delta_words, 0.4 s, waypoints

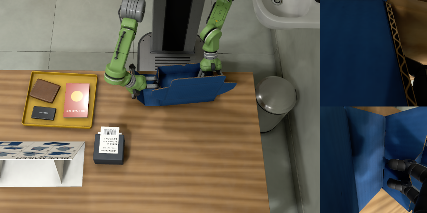R 22 1549 745, 58 81 10, 80 -59 13, 44, tips 18 -31 131, 18 30 131, -18 30 131, -18 -30 131. L 297 1565 777, 9 80 -60, 99 0 16, 5, tips 19 13 129, 18 -8 129, -18 -8 129, -18 13 130. Base. Camera 2399, 4 92 40, 100 -4 0

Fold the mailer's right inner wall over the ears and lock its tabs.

R right 19 up 26 away 2 tipnear 1 tipleft 5 close 1t500500500i500500500m500500500r500500500 L right 2 down 14 away 1 tipnear 2 close 5t500487492i500517488m500517488r500480487 B500500500
